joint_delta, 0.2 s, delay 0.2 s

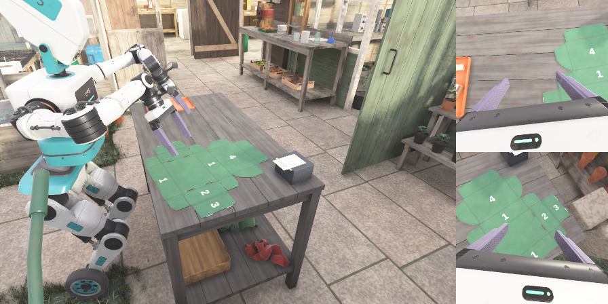R joints 107 40 -93 113 -104 94 -87, 512 -189 174, 46 -18 -87, -36 -93 1, 128. L joints 106 38 -92 113 -105 95 -86, 513 183 175, 46 18 -87, 37 -93 0, 128. Torso joints 247. Base. Camera 581 -1070 689, 11 84 -54, 99 -13 1

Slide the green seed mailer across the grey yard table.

R465525513426595458215464 L460379533423606512564460
